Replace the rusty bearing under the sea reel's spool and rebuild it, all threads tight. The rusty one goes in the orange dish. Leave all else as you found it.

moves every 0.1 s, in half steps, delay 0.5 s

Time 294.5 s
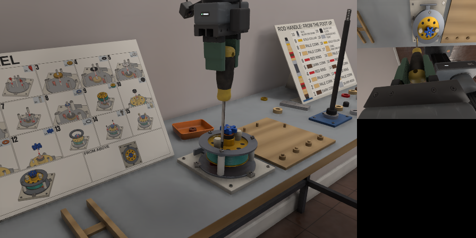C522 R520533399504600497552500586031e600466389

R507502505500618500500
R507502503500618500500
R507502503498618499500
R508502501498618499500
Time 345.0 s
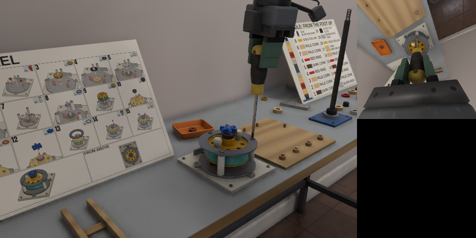C522 R543535413494600500525502403031e622456389

R498502499500528500500
R499502502
hold
R499502502499512502500
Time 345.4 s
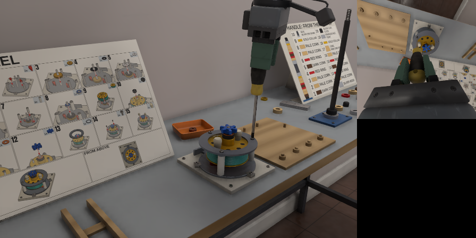C522 R543535412496600506436502423031e622457388

R498502499500544500500
R494502498500578500500
R494502500500596500500
R494502500499592502500
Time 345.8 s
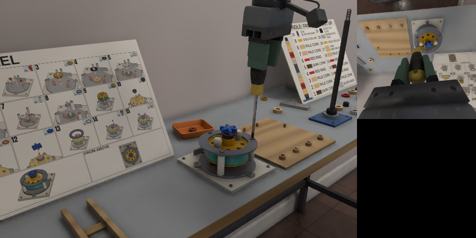C522 R543535411497600506429502430031e621457389

R496502500499560502500
R498502499500528500500
hold
hold
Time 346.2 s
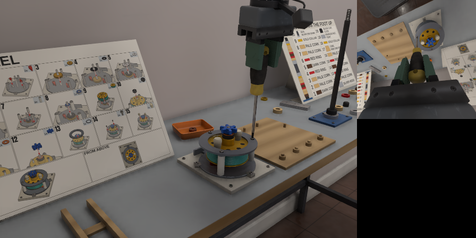C522 R542535411500600507405502468031e619457389

R497502501499542502500
R497502503499570502500
R497502501499554502500
R499502502500526500500
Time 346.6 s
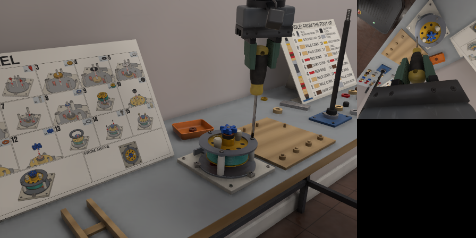C522 R541535411501600507400502491031e618458389

hold
hold
R502502501500492500506
R502500501500476500500
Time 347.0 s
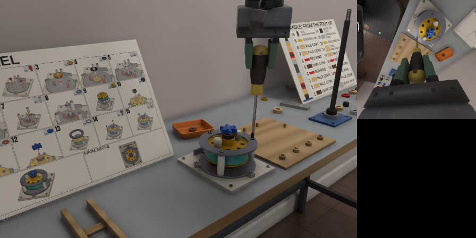C522 R541535411502600506402501520031e618458389

R502492501500478500500
R501484503500486500500
R502476516496468500500
R502476536490438498500
